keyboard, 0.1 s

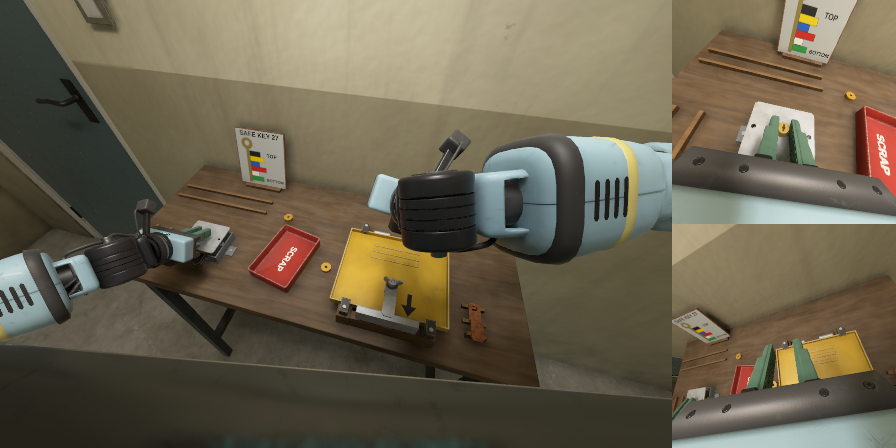R 109 320 338, 6 65 76, 95 19 -23, 26. L -331 506 417, 21 57 79, 97 0 -26, 15. Base. Camera 1421, 0 75 66, 100 0 0

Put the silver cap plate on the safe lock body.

L> f3 x15
